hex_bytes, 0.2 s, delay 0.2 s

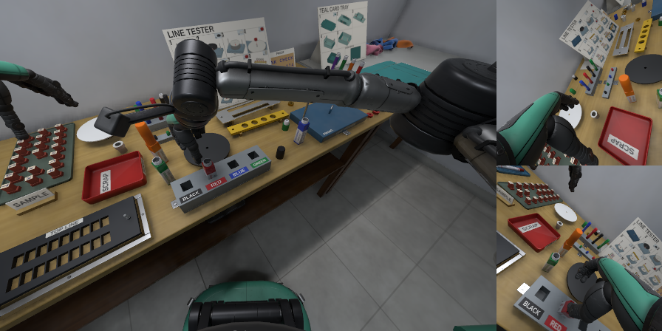R -134 289 273, 1 100 -2, -60 2 80, 47, tips 15 16 124, 24 77 125, 7 78 125, -10 40 66, -21 39 59. L -433 217 307, 0 100 0, -17 0 -99, 96, tips 15 12 123, 21 -106 124, 4 -106 125, -13 -107 122, -28 -104 102. Base. Camera 423, 0 78 62, 100 -1 0

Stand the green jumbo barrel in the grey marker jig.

92B94E81B7EF7F770083E800800800800800800800800800800800800800800800800800800800800800000800800800800800800800800800800800800800800800800800800
